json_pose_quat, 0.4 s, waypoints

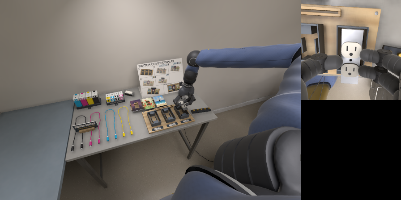R 560 -604 966, 2 1 -100, -25 -97 -1, 26, tips 0 -25 159, 15 24 160, -15 24 159. Base. Head -32 43. Camera 124 -54 1638, 62 -38 -69, -53 -85 0
{"arm": {"position": [0.560, -0.604, 0.966], "rotation": [0.004, -0.992, 0.129, -0.008], "gripper": 0.026, "thumb": [0.000, -0.025, 0.159], "index": [0.015, 0.024, 0.160], "middle": [-0.015, 0.024, 0.159]}, "base": [0.000, 0.000, 0.000], "head": [-0.557, 0.750]}

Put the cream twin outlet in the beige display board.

{"arm": {"position": [0.556, -0.611, 0.956], "rotation": [0.002, -0.992, 0.128, 0.000], "gripper": 0.011, "thumb": [0.000, -0.017, 0.154], "index": [0.015, 0.019, 0.159], "middle": [-0.015, 0.019, 0.157]}}
